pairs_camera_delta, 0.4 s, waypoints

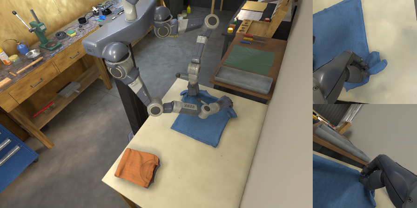R 473 -1 1266, 61 23 76, 60 -76 -24, 0, tips 17 35 124, 22 51 126, 4 48 126, -13 47 122, -27 49 110. L 245 -89 1373, 11 8 99, -2 -100 9, 0, tips 15 -43 124, 22 -56 125, 3 -52 126, -13 -47 122, -27 -49 110. Base. Camera 1859, -10 -66 -75

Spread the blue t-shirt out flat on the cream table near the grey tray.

R: position x=+0 y=+10 z=+9 rotation rx=+0.8 ry=+0.8 rz=-0.8 thumb thumb_x=+3 thumb_y=+39 thumb_z=-21 index index_x=-4 index_y=-25 index_z=-13 middle middle_x=+1 middle_y=-13 middle_z=-8 ring ring_x=+0 ring_y=+0 ring_z=+0 little little_x=+0 little_y=+0 little_z=+0 | L: position x=+1 y=+11 z=+11 rotation rx=+1.6 ry=-0.2 rz=-0.1 thumb thumb_x=+6 thumb_y=-37 thumb_z=-22 index index_x=-3 index_y=+21 index_z=-10 middle middle_x=+1 middle_y=+14 middle_z=-7 little little_x=+0 little_y=+0 little_z=+0 | base forward=+0 left=+0 turn_left=+0.0
